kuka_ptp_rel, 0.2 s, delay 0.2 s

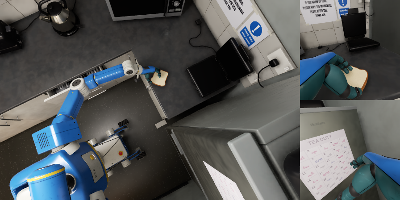R joints 85 107 -18 116 -95 92 -64, 431 -334 640, 78 41 -48, 49 -87 6, 96, tips 15 -12 123, 21 106 124, 4 106 125. L joints 29 50 -18 79 74 -46 20, 688 300 53, 13 -55 -82, -99 -10 -9, 55, tips 15 -12 124, 21 -81 125, 4 -82 125. Torso joints 665. Base. Camera 507 42 1306, 6 11 -99, 87 -49 0

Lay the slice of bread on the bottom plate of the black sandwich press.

L: PTP_REL {A1 -0.33, A2 -0.66, A3 -0.27, A4 -0.55, A5 -0.21, A6 0.72, A7 -0.58}
L: GRIP(55.4)
